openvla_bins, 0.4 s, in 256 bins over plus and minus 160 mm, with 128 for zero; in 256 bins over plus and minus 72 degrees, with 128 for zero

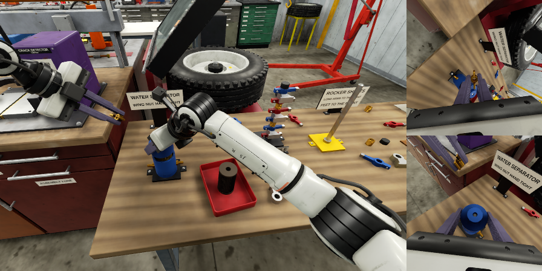R -136 25 571, -49 27 83, 67 -49 56, 72. L -253 -54 536, 45 33 83, 27 -94 22, 20. Base. Head 15 41. Camera 526, 0 -75 -66

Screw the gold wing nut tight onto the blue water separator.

128 138 137 128 128 128 124 128 128 128 128 128 128 0 128 128 128 128 128
